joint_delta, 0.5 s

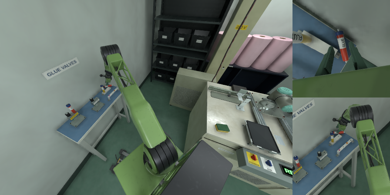R joints 11 65 72 42 32 62, 1119 -125 62, 35 29 -89, 91 -32 25, 43. Torso joints 816. Base. Camera 0 142 877, 52 -45 -73, -65 -76 0

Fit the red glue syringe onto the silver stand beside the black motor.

R496513489504496499500 B500500500
